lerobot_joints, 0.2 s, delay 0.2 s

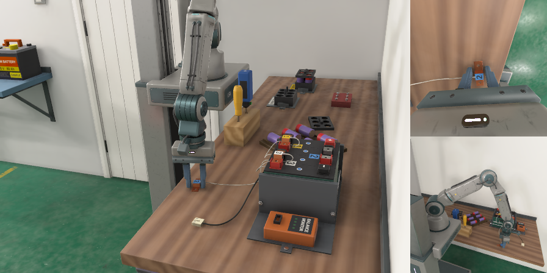R joints 64 54 -12 103 22 25 -14, 205 -482 16, -1 -1 -100, -98 -21 1, 30. Torso joints 597. Base. Camera 615 -1373 583, -35 85 -40, 93 36 -6
{"j1.pos": 63.9, "j2.pos": 54.0, "j3.pos": -11.9, "j4.pos": 103.2, "j5.pos": 22.3, "j6.pos": 24.7, "j7.pos": -13.7, "grip.pos": 27, "t1.pos": 597.4, "forward.pos": 0.0, "left.pos": 0.0, "turn_left.pos": 0.0}

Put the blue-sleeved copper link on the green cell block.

{"j1.pos": 63.9, "j2.pos": 54.0, "j3.pos": -11.9, "j4.pos": 103.2, "j5.pos": 22.3, "j6.pos": 24.7, "j7.pos": -13.8, "grip.pos": 0, "t1.pos": 597.4, "forward.pos": 0.0, "left.pos": 0.0, "turn_left.pos": 0.0}
